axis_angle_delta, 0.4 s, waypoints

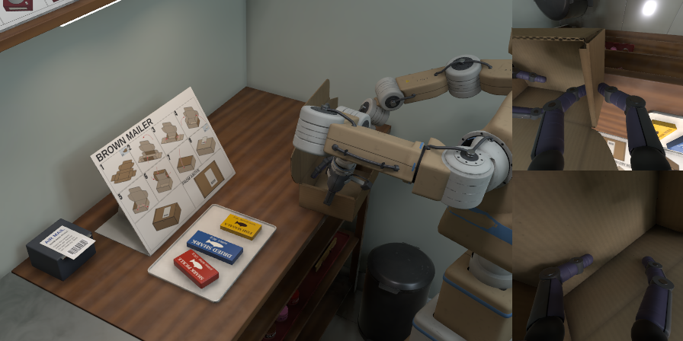R 527 24 21, 22 43 -88, 14 88 46, 76, tips 0 -15 143, 0 77 144. L 430 147 62, 31 -13 -94, -35 90 -24, 8, tips 0 7 146, 0 -17 144. Base. Camera -350 1149 1058, 59 -55 -58, -68 -73 0

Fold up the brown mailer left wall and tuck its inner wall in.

right position: -0.3 0.1 -1.0; rotation: -0.14 0.96 -0.25 0.5; gripper: 8.9; thumb: 0.0 -1.8 0.6; index: 0.0 -0.5 0.1
left position: 2.2 2.0 3.3; rotation: -0.98 -0.14 -0.13 0.9; gripper: 0.0; thumb: 0.0 -0.6 -0.4; index: 0.0 0.2 0.0
base: 0.0 0.0 0.0
